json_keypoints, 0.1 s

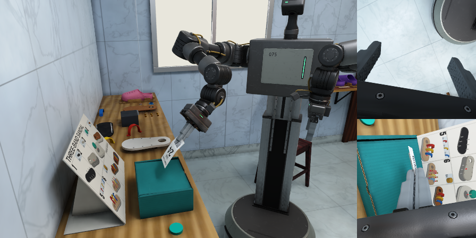R 699 -282 236, 71 -32 -63, 42 -52 74, 0. L 420 129 222, 0 -10 -100, -100 -1 0, 98. Base. Camera 1441 80 611, -84 -42 -34, -44 90 -2
{"right": {"points": [614.4, -242.7, 311.7, 694.7, -276.4, 228.5, 703.3, -286.9, 243.5]}, "left": {"points": [419.7, 141.3, 341.8, 361.2, 129.0, 222.3, 478.8, 130.0, 222.5]}, "base": [0.0, 0.0, 0.000]}

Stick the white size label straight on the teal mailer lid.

{"right": {"points": [627.7, -284.7, 280.5, 707.8, -319.2, 197.4, 716.2, -329.6, 212.2]}, "left": {"points": [419.9, 140.2, 341.9, 361.4, 128.1, 222.3, 479.0, 129.0, 222.5]}, "base": [-0.1, 0.0, 0.000]}
